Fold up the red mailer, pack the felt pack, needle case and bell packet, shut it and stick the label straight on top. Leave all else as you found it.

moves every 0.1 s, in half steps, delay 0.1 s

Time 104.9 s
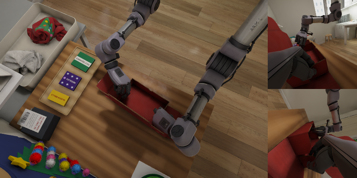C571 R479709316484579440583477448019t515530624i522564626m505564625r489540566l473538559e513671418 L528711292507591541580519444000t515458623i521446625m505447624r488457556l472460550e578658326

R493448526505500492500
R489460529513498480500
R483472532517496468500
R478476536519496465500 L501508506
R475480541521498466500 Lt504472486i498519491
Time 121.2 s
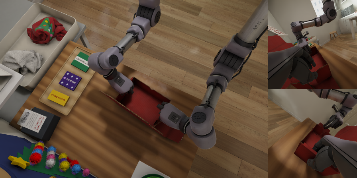C571 R485713322502600498584497445005t517537623i521557625m505557624r488543554l472540550e512667395 L532699292486595528580528446018t515469624i522436625m505437625r488458560l473462555e592665333

L593492438499480532500r500501504l500500503
L600502433502478532500r500501503
L596514437504478528500
L585532447508478526500
L572546455510480522500
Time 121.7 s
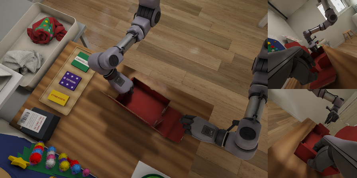C571 R485712322502600498584497445005t516536624i521557625m505556624r488543554l472540550e512667395 L553698276456587523577550460019t515470624i522436625m505436625r489460566l473463559e626660324

L550558470507486519500
L524556484505492515500
L507538497
hold
hold
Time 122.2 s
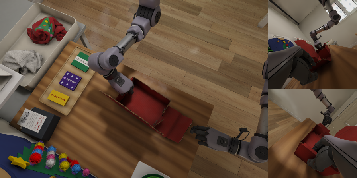C571 R485712322502600498584497445005t516537624i521557625m505556624r488543554l472540550e512667395 L563709270441577523572563472019t515470624i522436625m505436625r489460566l473463559e629657319

hold
L501518503500498500500t500503500i500498500m500497500
L500532504502496501500t500506500i501494500m500494500
L494530506502496501500t500509500i501491500m500491500
L488518504501496503500t500511500i501489500m500489500
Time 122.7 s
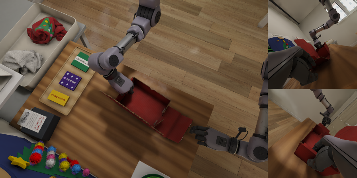C571 R485712322502600498584497445005t516537624i521557625m505556624r488543554l472540550e512667395 L563713270441577522573563473024t515473624i522434625m505434625r489460566l473463559e628657319

L475504503502494508500t500511500i501489500m500489500
L461494506505494515500i501491500
L452486517505498515500t500505500
L450482528504502512500i500498500
L450482535501506506500i500501500m500499500
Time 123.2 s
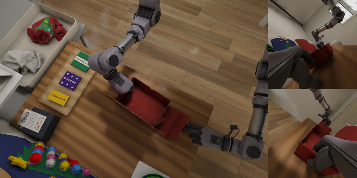C571 R485712322502600498584497445005t516537624i521557625m505556624r488543554l472540550e512667395 L555713272434571522568570478051t515486624i524419625m505420625r489460566l473463559e624659320

L447484536501510503500i500501500
L445484539500516500500
L443484542500520500500i500496500
L442484544500522500500
L446484542500522500500i500495500
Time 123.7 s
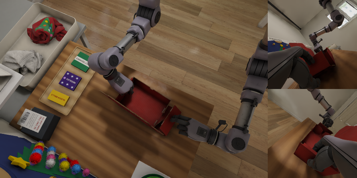C571 R485712322502600498584497445005t516536624i521557625m505556624r488543554l472540550e512667395 L542708282435569530563572471051t515487624i523422625m505420625r489460566l473463559e617662325

L449480537500520500500
L452478536500516500500t501497501
L456484534498514496500i500501501
L460492530497510493500t501494500i500502500m500502500
L474498519498506496500t501490499i500504500m500504500r500500498l500500499
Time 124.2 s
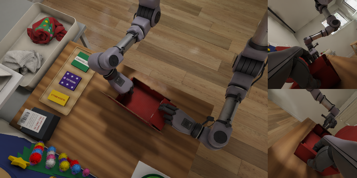C571 R485712322502600498584497445005t516536624i521556625m505556624r488543555l472540550e512667395 L530704292441570539558571461056t514489625i524418625m505419625r489460566l473463559e606664329

Lr500500497l500500498
Li500503500m500504500
Lt501493500i500503500r500500497l500500498
Li500503500m500504500l500500498
Lr500500497l500500498
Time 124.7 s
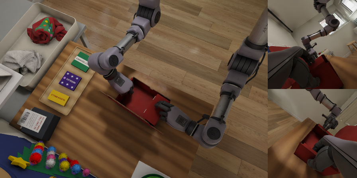C571 R485713322502600498584497445005t516536624i521557625m505556624r488543555l472540550e512667395 L527703294443572540559570458047t515484624i523423625m505422625r489460563l473463557e603665330

Lt500496500i500500499m500502500r500499498l500499498
Lt500497500i500499500m500500499
L499502502499500497500t500495499i500499500m500501499r500499501l500499500
L496504502495500490500t501493499i500501500m500502499
L495506504487500483500t501492499i500503500m500504500r500500502l500500501
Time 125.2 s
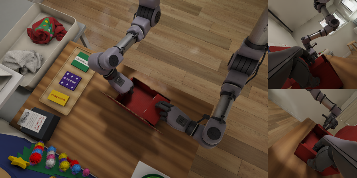C571 R485713322502600498584497445005t516536624i521556625m505556624r488543555l472540550e512667395 L527703294444572540559569458046t514484624i523423625m505423625r488459560l473462555e603665330

L495508504483500475500
L495508504482500472500m500504500l500500501
L496510502484500473500t500493500i500502500
L498510503483500475500i500502500m500503500
L499512502483500475500t500494500i500502500m500503500
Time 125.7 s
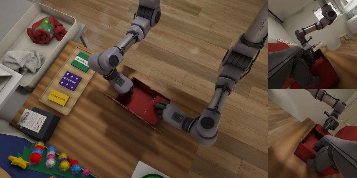C571 R485712322502600498584498445005t516536624i521557625m505556624r488543555l472540550e512667395 L526706294460587529571550450039t515480624i523426625m505427625r489459562l473461556e598666336

L499516502483500475500i500503500m500504500
Rt501511496m500497498 L499516502484500476500t500495499i500503500m500505499
L502516501485500479500t500495499i500503500m500505499
L504516500485500479500i500503499
L506514499485500479500m500503500
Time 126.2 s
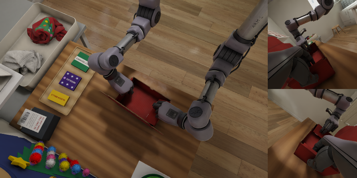C571 R485713322501600498584498446005t517536624i521557625m505556624r488543555l472540550e512667395 L527709294478596516578527444029t514474624i523430625m505431624r489459562l473461556e590667342

L504510498487502480500t501497500i500502500
L504508498488502481500t501497500
L504506498492500486500
L506506499
hold
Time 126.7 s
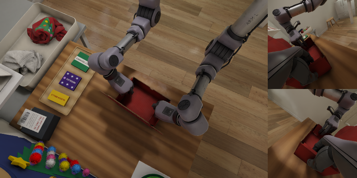C571 R485712322501600498584498446005t517536623i521557625m505556624r488543555l472540550e512667395 L528711293493600505581508442023t515470623i522431625m505432624r489459562l473461556e583666346

Lm500502500
hold
R502500501500500500500 L502500501500500500500
hold
hold
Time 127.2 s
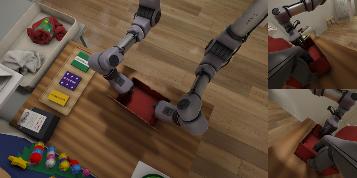C571 R485712322501600497584498446005t517537623i521557625m505557624r488543555l472540550e512667395 L528711293494600504581508442023t515469623i522431625m505432624r489459562l473461556e582666346

Lt500498500i500504500m500504500
hold
hold
Lt500497499i500503499
R500502500 Lt500495499i500503499m500504499
R500506500501502498500 L505506496506500509500t501494498i500504499
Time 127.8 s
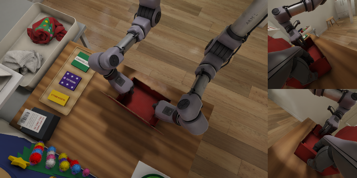C571 R485712322501600498584498446005t517537623i521557625m505557624r488543555l472540550e513667395 L528711293494600504581508442021t515469624i522433625m505433625r489459562l473461556e582666346

R499510502502502497500 L509508494513500520500t501492498i500506499m500506498r500500499l500500499
L511508493520498529500t501491498m500506499
R499510502 L509506494523498531500i499508498m500508498
L508508495523498531500t501491498m500509497
L509510496524498534500t501490497i499509498m500511496r500500499l500500499
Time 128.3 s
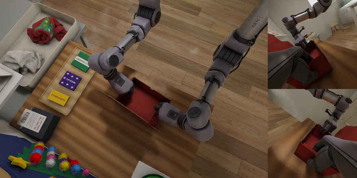C571 R485712322502600498584497445005t517537623i521557625m505556624r488543555l472540550e512667395 L528711293477596516578528444018t516466623i522433625m505433626r488458561l473461555e592667340

L510512495524498534500t501488497i499509498
L510514495524500534500t501488496i499510497m500511495
L506512499512500515500
L501508503496498491500t501489496i499512496m500514494r500501498
L497506505485498474500i499514496m500515494l500499499
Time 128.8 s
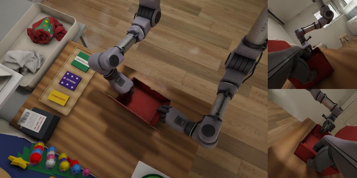C571 R485713322501600497584497446005t517536623i521557625m505556624r488543555l472540550e512667395 L529711292455584531568555451015t516463622i522433626m505433626r488458561l473461554e600665332

L494508506481500470500t500488496m500515493
L494508506481500467500
L493508507482500468500t501485495i499512496m500513494r500499500l500500499
L495508508483500471500t501484494
Rt499511497m500497499 L493508507485502474500t501483493m500509496
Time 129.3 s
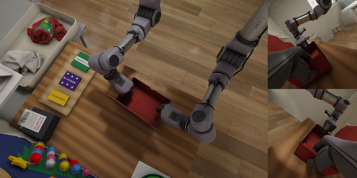C571 R485713322501600498584498445005t517536623i521557625m505556624r488543555l472540550e512667395 L529711292477596515578528444005t516461622i522441624m505441623r488459557l472461553e593667340

L496508507493500481500t501481492i499508497m500510496r500500501
Lt502480492l500500499
Lt502479491i499509497m500511496r500499500
Lt502477490i499510497m500512495l500499499
hold
L498516503496500491500t502482493i499508498m500509496l500499499
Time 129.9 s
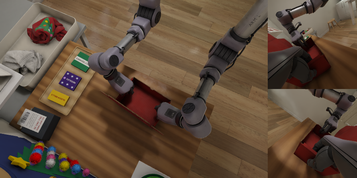C571 R485712322502600498584497445005t516536624i521557625m505556624r488543555l472540550e512667395 L529712292488599508581514442004t515461622i521442624m505442623r488457556l472461552e586666344

L497526505490500482500t501486495i500505498m500507497r500500499
L497532505490500482500t501489496m500505498
L500534504t501491497i500504499m500504499
L502536504t501492498i500502500m500503500
L505536503t501492498m500502500
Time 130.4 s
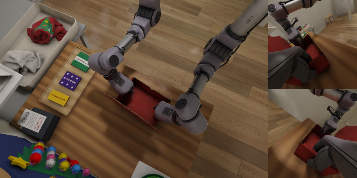C571 R485712322502600498584497445005t516536624i521557625m505556624r488543555l472540550e512667395 L528712292496600500581503441005t516462623i521443624m505443623r488457553l472460551e581665347

L505538503t500492498
L505538503t500492498i500501500
R500500500500500500500 L502500501500500500500
hold
R502502501 Lt500491497i500503499m500504499
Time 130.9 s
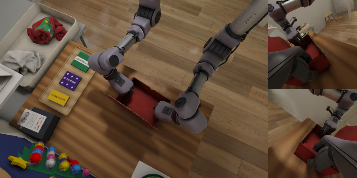C571 R485712322501600497584498446005t516537624i521557625m505557624r488543555l472540550e513667395 L528713292496600497581502441006t516463624i521442624m505443624r488457554l472460551e581666349

hold
Lt501491497
hold
R502512504503502499500t501509497m500498499 L499504502t501492498m500503499
R504522505504502500500t501508498i500497499 L499508502t501493498m500502499
